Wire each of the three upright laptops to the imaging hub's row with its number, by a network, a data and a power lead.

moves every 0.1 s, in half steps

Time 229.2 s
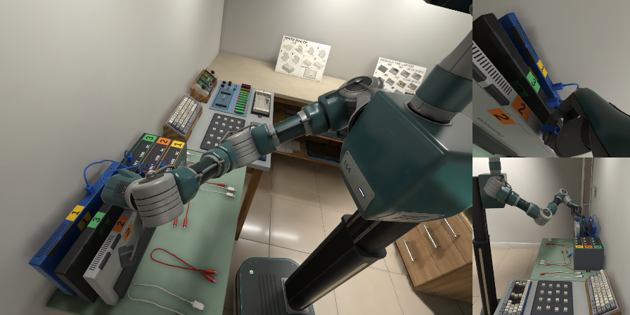C542 R454619331501586550402490519000t514539623i516558626m507545563r490543556l478542551e519602371

R512522503503496510500t506530485
R508524501500504500500t506529485
R502524500499512490500
R498522502499514484500e492486481
R500516504499512484500e487480493
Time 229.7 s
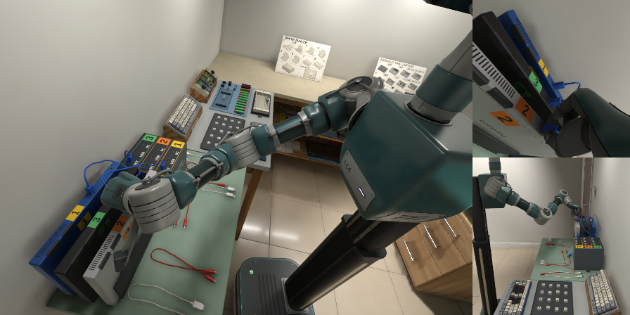C542 R454621331505586550403492524000t512541622i515559626m507545563r490543556l478542551e519602369

R507514507500500494500e491490517
R511514507500490504500e500504530
R509508507500488502500
R504504506500490496500
R502504504
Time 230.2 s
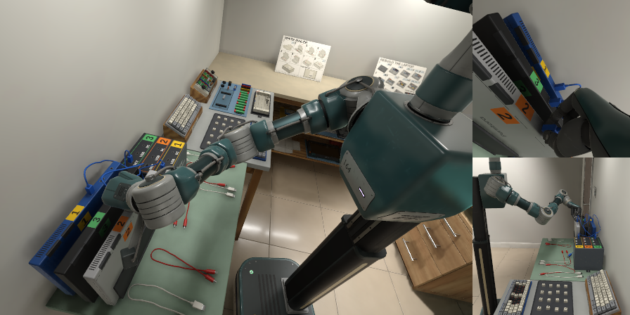C542 R454620331502586550402492517000t514540623i516559626m507545563r490543556l478542551e518600373

hold
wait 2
Rt505528486i507466482
R504500502t502514495i503482494
R502496498t500499500i500500501
R502488494i500501500
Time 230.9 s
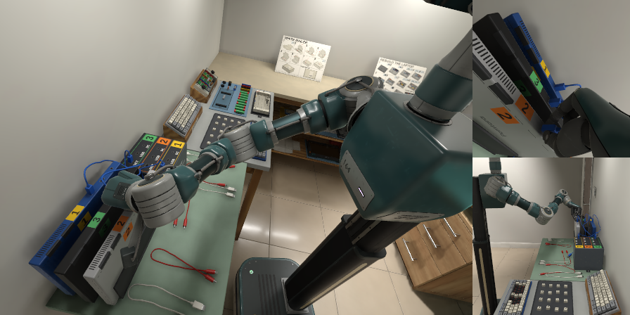C542 R454620331502586550402492517000t514539623i516561627m507545563r490543556l478542551e518600373

R503478488t500499500i500501499
R502462478t500498500i500501499
R502454472500498500500t500497500i499502499
R508456471500488500500t501493501i499505499m500499504r500499504l500499501
R516466477500476498500t501493501i499503499l501498505
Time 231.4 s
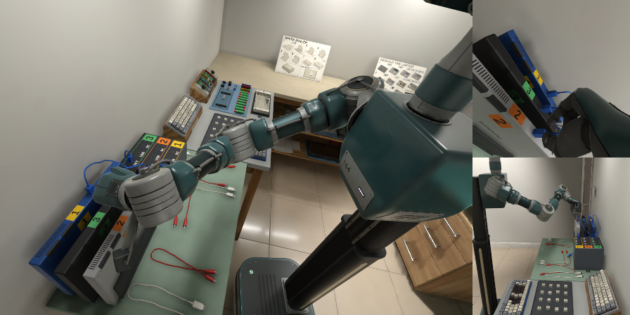C542 R454611326501586550401493514004t514535623i515564626m507544564r490542557l478541551e516595369

R521478484500468498500m500498505r500497504l501499504
R521490490498464498500i500499500m500500506r500499505
R524500494498462496500t500498500r500499505l500500502
R524504500498462496500m499501504r500501503
R524506504500464496500r500500502l500500502
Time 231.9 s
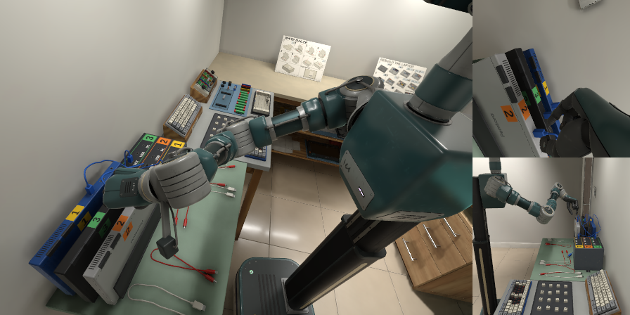C542 R459609323487587547402495482010t514529624i515565626m507544572r490540565l478540556e517598377

R523510506500464496500m500500502l500500502e508512552
R523514510500464496500
R523516514500464494500m500500501
R524518518500462494500l501499501
R524520520500462496500
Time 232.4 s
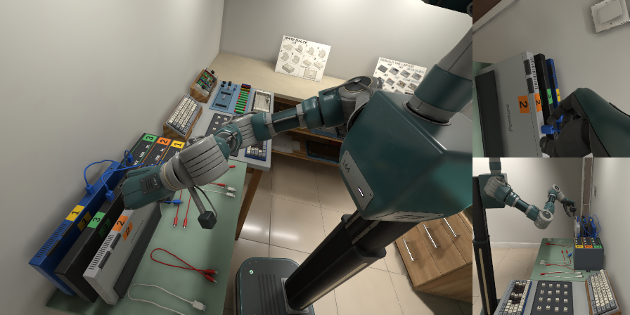C542 R464613327476588541413499450010t514529624i515565626m506543574r490540566l478540559e521602392

R524524524500464496500
R524526526502464496500
R522528528504464496500
R523530530504462496500
R521532534504462496500
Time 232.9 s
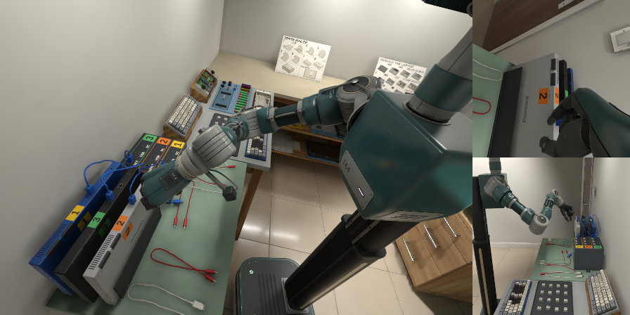C542 R469620334466588533435503424010t514529624i515565626m506543574r490540566l479539559e528604409

R521536538504464498500
R521536540504464498500
R521538540504464498500
R520540543504464498500
R520542545506464500500
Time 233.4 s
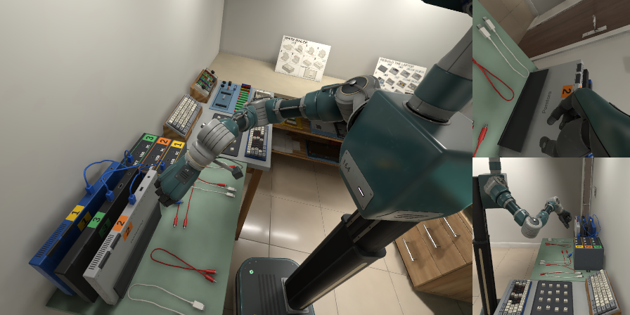C542 R474630345459588524463508407010t514529624i515565626m506543574r490540566l479539559e539602426

R518542547506462502500
R516544545506462502500
R514546545506464502500
R514546545504464502500
R512548545504464504500
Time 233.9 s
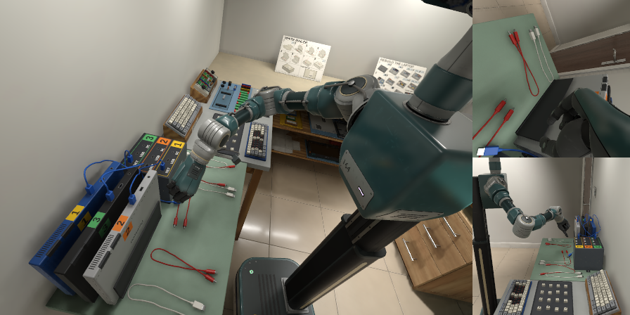C542 R477642357451586513496512401010t514529624i515565626m506543574r490540566l479539559e548595439

R512548543504464506500
R509550541506462505500
R507548538504462506500
R505550534505464508500
R504552530503468508500
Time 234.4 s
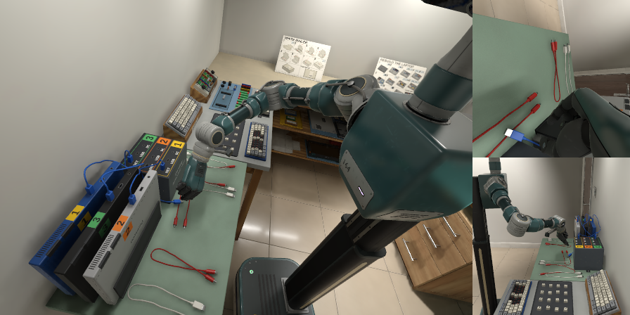C542 R478655367445583499528517405010t514529624i515565626m506543574r490540566l479539559e553592444

R500552522502474506500
R497548514502480504500
R496528506500488504500
R500510500500494502500
hold
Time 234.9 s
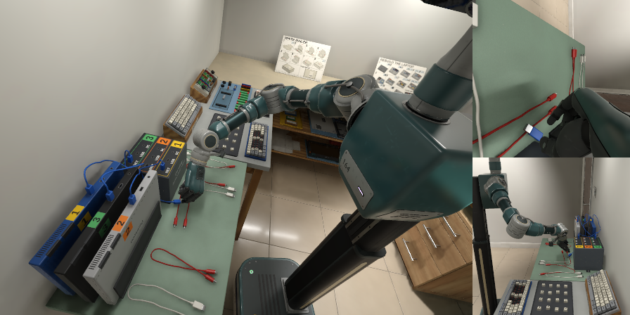C542 R477664371443581491541519411010t514529624i515565626m506543574r490540566l479539559e554595443

hold
hold
hold
R488506499496502498500t501501500i501497499
R476512498492502499500t501505499i501492498m500500499r500500499l500500499
R476518496492502499500t501500500i500498499m500500501r499500500l500500501
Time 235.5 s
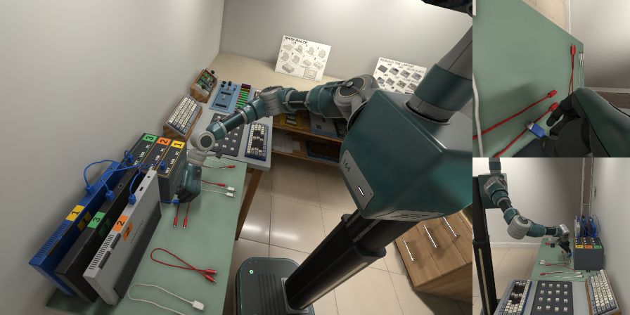C542 R474666370443582488541515410005t515532624i516560624m506543574r490540565l479539559e553596441

R482518495492502499500t500504499i500496499m500500499r500500499l500501500
R490518499494502498500t500498501i499504501m500500501r500500501l500500501
R494516498
R500516498
R500512498
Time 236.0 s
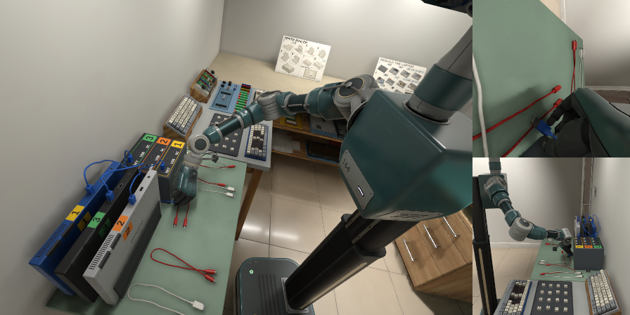C542 R472671370444582486540512409009t515530624i515563625m506543575r490540566l479539560e551600438

R502506498
hold
hold
Rt500506500i501496500
R502500498
Rt500506500i501496500
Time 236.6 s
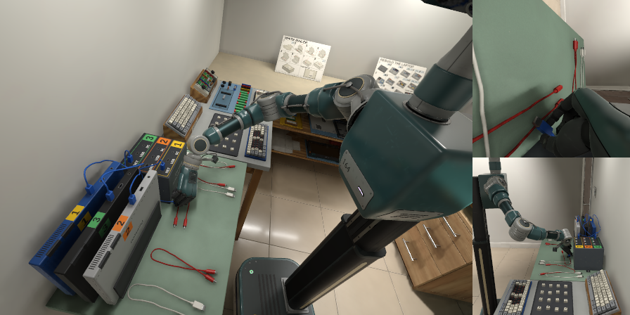C542 R472671370444582486540512409004t515534625i516562626m506543575r490540566l479539560e551600438

Rt500502499i500498499
Rt500506498i500494498m500500498r500501498l500500499
Rt501510496i501490496m500500497r500500497l501500497
Rt501511497i501489497m500500497r500500497
Rt501510497i502489497m500500497r500500497l501500497
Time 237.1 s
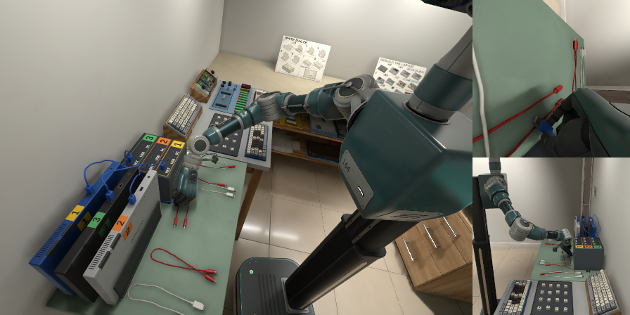C542 R472671370444582486540512409002t515535624i516560625m506544572r490540563l479539557e551600438

Rm500500497r500500497l501500497
Rm500500497r500500497
Rm500500497r500500497l500500498
hold
R504496498t502513496i502488496m500500497r499501497l500501498
R512478497498500504500t502517494i502484494m500500497
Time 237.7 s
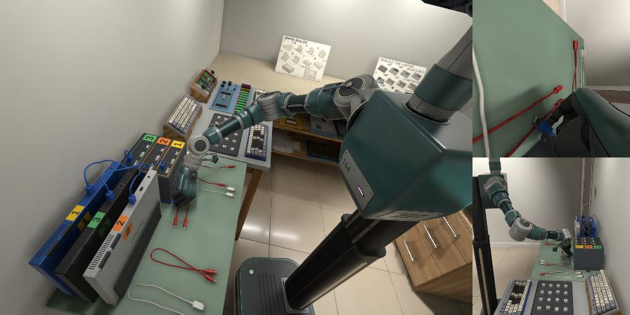C542 R472671370444582486540512409002t515535624i516560625m507544567r490540559l479539553e551600438

R520458494499504508500i502483494m500500497e516474529
R526444496497508516500t502518494i503482493m500500497r500501499l500501499
R528436500496512524500m500501498
R529432508494516529500r500501499l500501499
R523428516492518529500r500501499l500501499
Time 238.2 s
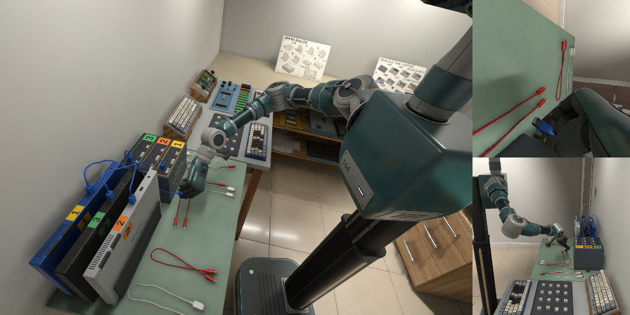C542 R477657371430571489530515406002t515536624i517560625m507545563r490541557l478541552e560592448

R516426525492518529500
R509428531492520529500
R501430532490520529500
R497434532488518529500
R488438531488518531500
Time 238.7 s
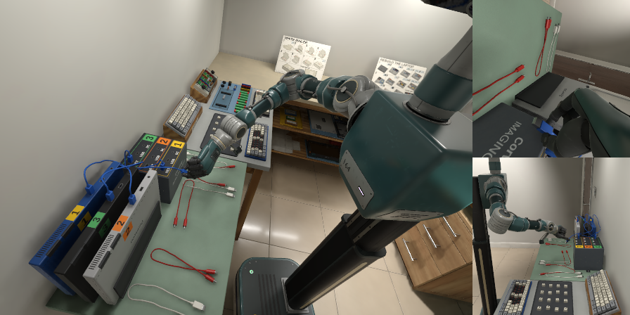C542 R478638380413550498509512401002t515536624i517560625m507545563r490542556l478542551e573583456

R482446528488518531500
R476456522488518531500
R469464519490518531500
R465476513492516531500t504517494r499501500
R464490505492514529500
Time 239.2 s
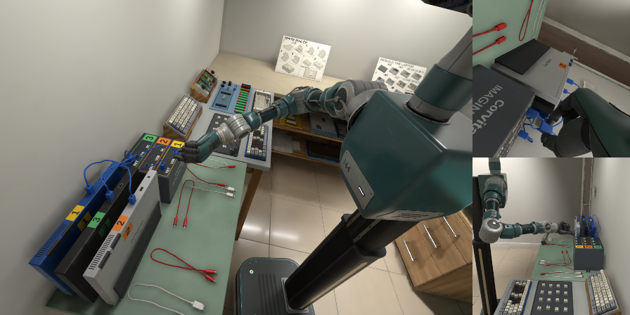C542 R471626386404528507493503400002t515536624i517560625m507545563r490542556l478542551e586598450

R466508499494510523500
R470520496497506516500
R482516495
R496504496500502504500
R504500498
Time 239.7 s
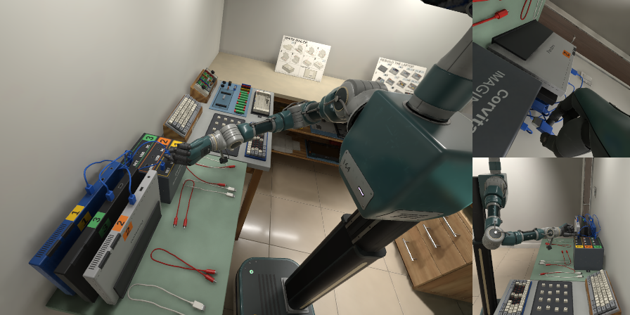C542 R464628386402513513487498401002t516535624i517560625m507545563r489543556l478542551e586609442

hold
hold
R500506498t503516494i502484494
R502514498t502514495i501486495
R502516498t502513496i501487496
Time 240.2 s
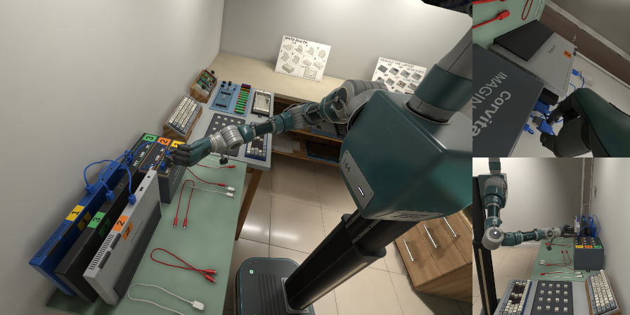C542 R464630387402513513487498401002t516535624i516560625m507545563r489543556l478542551e586610442

R504512498t501512496i501488496
R502506498t502511496i502489496
R504504498
R506500498t501510497
R510500497i501490497
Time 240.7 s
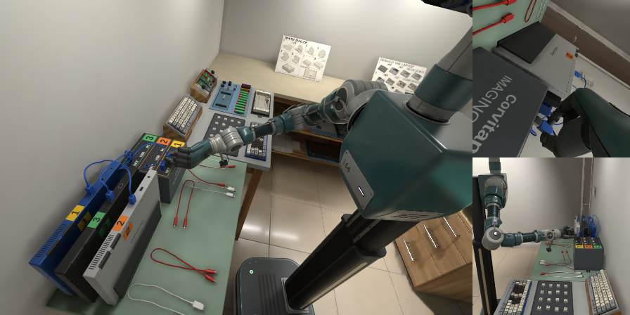C542 R464632386402513513487498401002t516535624i516560625m507545563r489543556l478542551e586611441

R512500497
R512498497500500498500
R508496497497500486500t502509498
R504494498494500474500
R500494498493502468500
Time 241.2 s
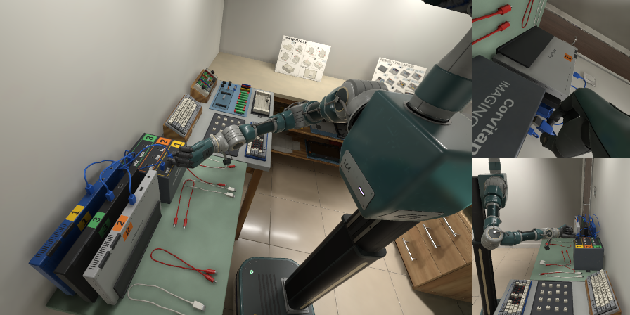C542 R466632386403522513486497401003t516535624i515560625m507545563r489543556l478542551e586608444

R500492498493502468500t501509497
R500492498493500468500
R502492498493500468500
R500494498493502468500e466456521
R500494498493502468500
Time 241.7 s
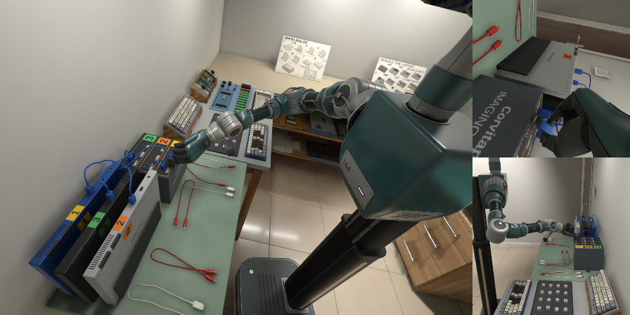C542 R466631386414550512484495401003t516535624i516560625m507545563r489543556l478542551e577597450

R500494498493500468500
R500494500494500470500
R500494498496500480500
hold
hold
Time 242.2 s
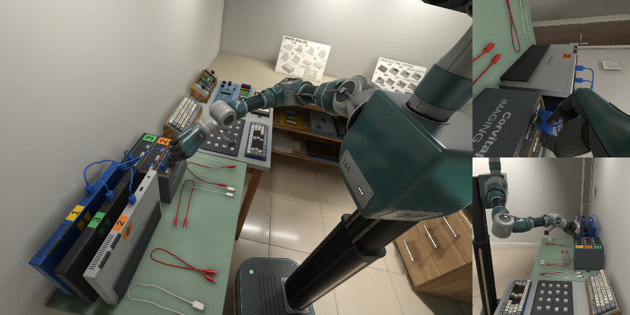C542 R466631386426567509482494402003t516535624i516560625m507545563r489543556l478542551e570590452

R504500498
R504500498500500500500
R508498501501500488500
R512498505500498476500t500509497
R515500507500498470500
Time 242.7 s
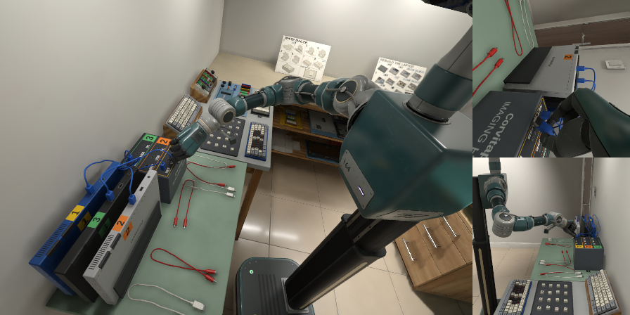C542 R467631387432573509482496402003t516535624i516560625m507545563r489543556l478542551e569588453

R517506507501498468500
R517510507501498466500
R515512507500496470500
R510514503501498482500
R506518500
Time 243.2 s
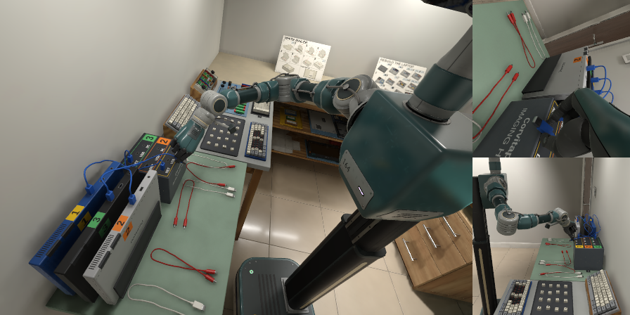C542 R471635389452588508484500401003t516535624i516560625m507545563r489543556l478542551e565587452

R504520498500500498500
R502520498
R502520498
R500526498
R498532500
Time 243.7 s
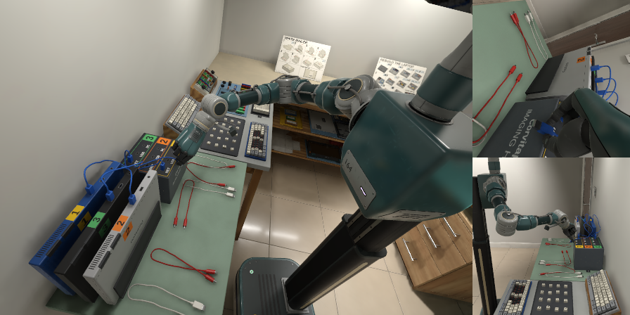C542 R472637389452588508484500401002t512535624i516560625m507545563r489543556l478542551e565588451

R496536498
R492536499
R490534499
hold
hold
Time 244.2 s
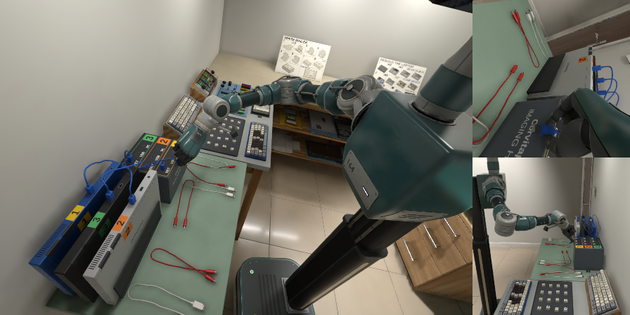C542 R473638389451587509483501401002t508536622i516560625m507545563r489543556l478542551e565589451

R490522499
R492514499
R494506498
R498500496
R500498496
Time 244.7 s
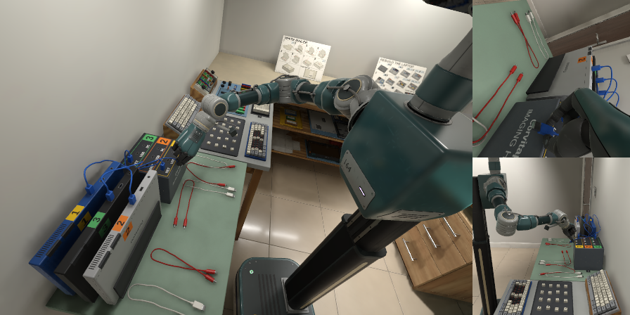C542 R472637389453588508484501401003t512534624i516560625m507545563r489543556l478542551e565588452

R502498496
R504498496t503510497
hold
R504498498
Rt501510497
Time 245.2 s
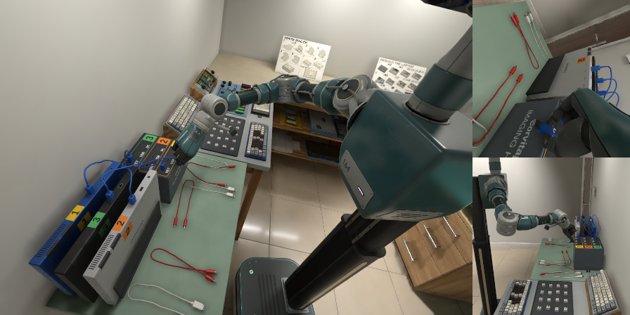C542 R473637389453588508484500401003t513535624i516560625m507545563r489543556l478542551e565588452

hold
hold
hold
R502498496t500510497
hold
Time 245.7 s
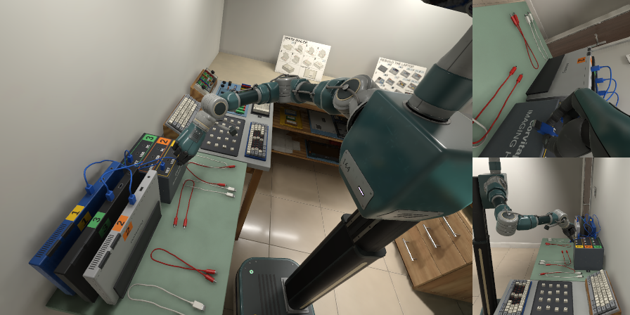C542 R473637389453588508484500401003t512535624i516560625m507545563r489543556l478542551e565587452

hold
hold
hold
R500498498499500488500t502509498i502491497
R498498500496500474500t501508498i501492497
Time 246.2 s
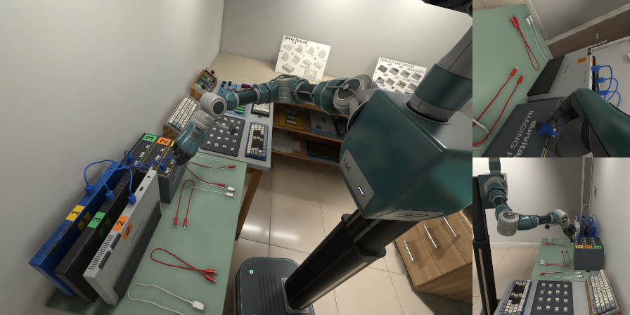C542 R473637389458591507484500401003t511535624i516560625m507545563r489543556l478542551e564588451

R496498498495500466500i501493498
R496498498495500468500t501508498
R498502498496500480500
R502508498
R504514498
